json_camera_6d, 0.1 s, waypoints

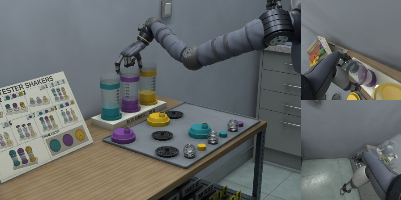R 569 -417 2186, 0 95 31, -22 -30 93, 96, tips 15 -12 123, 21 106 124, 4 106 125, -13 107 122, -28 104 102. L -91 -128 2076, -1 95 31, 92 -11 37, 83, tips 15 3 124, 24 -94 125, 6 -95 125, -10 -40 66, -22 -39 59. Base. Camera 738, 0 -95 -31
{"right": {"position": [0.569, -0.417, 2.186], "rotation": [-0.976, 0.071, -0.207, -0.219, -0.305, 0.927], "gripper": 0.096, "thumb": [0.015, -0.012, 0.123], "index": [0.021, 0.106, 0.124], "middle": [0.004, 0.106, 0.125], "ring": [-0.013, 0.107, 0.122], "little": [-0.028, 0.104, 0.102]}, "left": {"position": [-0.091, -0.128, 2.076], "rotation": [-0.383, -0.292, 0.877, 0.924, -0.111, 0.366], "gripper": 0.083, "thumb": [0.015, 0.003, 0.124], "index": [0.024, -0.094, 0.125], "middle": [0.006, -0.095, 0.125], "ring": [-0.010, -0.040, 0.066], "little": [-0.022, -0.039, 0.059]}, "base": [0.000, 0.000, 0.000]}

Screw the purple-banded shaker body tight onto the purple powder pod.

{"right": {"position": [0.569, -0.417, 2.185], "rotation": [-0.976, 0.070, -0.207, -0.219, -0.305, 0.927], "gripper": 0.096, "thumb": [0.015, -0.012, 0.123], "index": [0.021, 0.106, 0.124], "middle": [0.004, 0.106, 0.125], "ring": [-0.013, 0.107, 0.122], "little": [-0.028, 0.104, 0.102]}, "left": {"position": [-0.090, -0.127, 2.076], "rotation": [-0.370, -0.288, 0.883, 0.929, -0.111, 0.353], "gripper": 0.064, "thumb": [0.016, -0.035, 0.123], "index": [0.023, -0.076, 0.126], "middle": [0.006, -0.078, 0.124], "ring": [-0.010, -0.040, 0.063], "little": [-0.021, -0.039, 0.057]}, "base": [0.000, 0.000, 0.000]}
